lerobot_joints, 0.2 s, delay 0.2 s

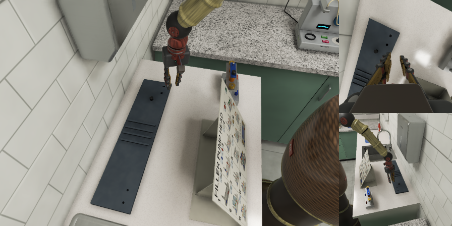R joints 11 35 30 77 -4 32 50, 690 -132 116, 10 -6 -99, -84 -54 -5, 28. Torso joints 434. Base. Camera 480 479 779, 21 -56 -81, -94 -33 -1
{"j1.pos": 10.5, "j2.pos": 34.9, "j3.pos": 30.0, "j4.pos": 76.9, "j5.pos": -4.2, "j6.pos": 31.7, "j7.pos": 50.4, "grip.pos": 21, "t1.pos": 433.9, "forward.pos": 0.0, "left.pos": 0.0, "turn_left.pos": 0.0}

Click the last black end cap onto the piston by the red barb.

{"j1.pos": 7.0, "j2.pos": 46.5, "j3.pos": 25.9, "j4.pos": 65.0, "j5.pos": -3.3, "j6.pos": 35.3, "j7.pos": 45.7, "grip.pos": 21, "t1.pos": 433.8, "forward.pos": 0.0, "left.pos": 0.0, "turn_left.pos": 0.0}
